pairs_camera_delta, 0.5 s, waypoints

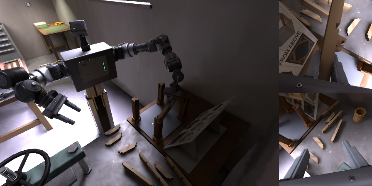R -306 108 659, 71 55 44, -1 63 -78, 70. L 192 92 918, -24 94 24, -83 -33 46, 20. Base. Camera 1801, -4 -78 -63

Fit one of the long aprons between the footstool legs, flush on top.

R: position x=+0 y=+0 z=+0 | L: position x=+57 y=-26 z=+64 rotation rx=+1.0 ry=+11.7 rz=+9.3 grip=-20 | base forward=+0 left=+0 turn_left=+0.0
